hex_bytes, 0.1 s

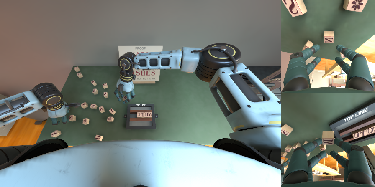R -94 479 237, -19 92 -34, 87 0 -49, 26, tips 19 -21 130, 19 21 131, -19 13 129, -19 -13 129. L -429 514 147, -37 92 -12, 31 0 -95, 40, tips 19 28 131, 19 -28 131, -19 -27 131, -19 27 131. Base. Head 0 60. Camera 585, 0 87 50, 100 0 0

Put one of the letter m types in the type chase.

7C086281973C7FA624E71800800800800800800800800800800800800800800800800800800A54800800800800800800800800800800800800800800800800800
